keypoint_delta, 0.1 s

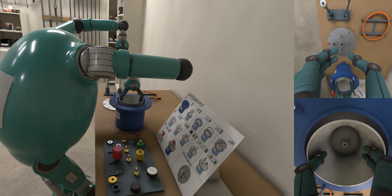R -49 426 978, 4 100 2, -97 4 -25, 92, tips 0 -50 147, 12 59 147, -12 58 147. L -154 255 1294, 0 100 0, 97 0 23, 24, tips 0 21 146, 12 -20 147, -12 -19 147. Base. Camera 561, 3 37 93, 100 -9 0

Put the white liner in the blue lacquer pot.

R500505500533499509467501491t500463487i500538482m500538482 L500500500504500501495500499t500500500i500500500m500500500 B500500500
